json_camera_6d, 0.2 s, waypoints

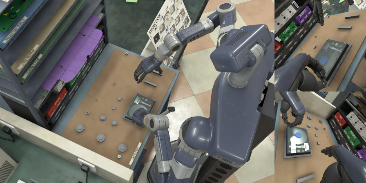R 62 -75 1613, -3 48 87, -91 35 -22, 96, tips 15 -18 120, 21 110 122, 4 112 122, -12 113 119, -27 106 101. L 28 148 1549, -2 48 88, 63 69 -36, 10, tips 15 -32 124, 24 -57 126, 7 -57 125, -10 -40 66, -21 -39 59. Base. Camera 2359, 3 -48 -88
{"right": {"position": [0.062, -0.075, 1.613], "rotation": [0.418, 0.800, -0.430, -0.908, 0.355, -0.223], "gripper": 0.096, "thumb": [0.015, -0.018, 0.120], "index": [0.021, 0.110, 0.122], "middle": [0.004, 0.112, 0.122], "ring": [-0.012, 0.113, 0.119], "little": [-0.027, 0.106, 0.101]}, "left": {"position": [0.028, 0.148, 1.549], "rotation": [0.776, -0.544, 0.319, 0.631, 0.686, -0.362], "gripper": 0.010, "thumb": [0.015, -0.032, 0.124], "index": [0.024, -0.057, 0.126], "middle": [0.007, -0.057, 0.125], "ring": [-0.010, -0.040, 0.066], "little": [-0.021, -0.039, 0.059]}, "base": [0.000, 0.000, 0.000]}

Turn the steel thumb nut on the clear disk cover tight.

{"right": {"position": [0.063, -0.075, 1.614], "rotation": [0.407, 0.803, -0.435, -0.913, 0.344, -0.219], "gripper": 0.096, "thumb": [0.015, -0.018, 0.120], "index": [0.021, 0.115, 0.120], "middle": [0.004, 0.112, 0.122], "ring": [-0.012, 0.113, 0.119], "little": [-0.028, 0.108, 0.099]}, "left": {"position": [0.028, 0.148, 1.549], "rotation": [0.825, -0.486, 0.290, 0.565, 0.727, -0.389], "gripper": 0.007, "thumb": [0.015, -0.033, 0.124], "index": [0.024, -0.053, 0.126], "middle": [0.007, -0.058, 0.125], "ring": [-0.010, -0.040, 0.066], "little": [-0.021, -0.039, 0.059]}, "base": [0.000, 0.000, 0.001]}
